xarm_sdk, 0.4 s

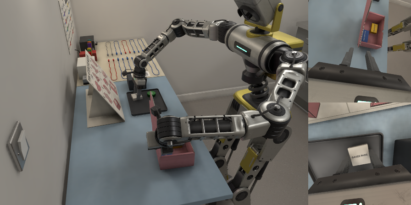R 483 -424 22, 18 1 -98, 3 -100 0, 54. L 541 249 205, -10 -60 -79, -99 15 2, 37. Base. Camera 744 890 789, -23 -82 -52, -96 29 -3
right.set_servo_cartesian([483.4, -424.0, 21.7, 180.0, -10.1, 1.7])
right.set_gripper_position(417)
left.set_servo_cartesian([541.1, 248.8, 204.7, 178.6, -37.8, -97.5])
left.set_gripper_position(286)
base.move(0.0, 0.0, 0.0)

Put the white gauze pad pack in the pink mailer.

right.set_servo_cartesian([483.4, -424.0, 51.3, 180.0, -10.1, 1.7])
right.set_gripper_position(371)
left.set_servo_cartesian([541.2, 249.0, 204.4, 178.6, -37.8, -97.5])
base.move(0.1, -0.1, 0.0)
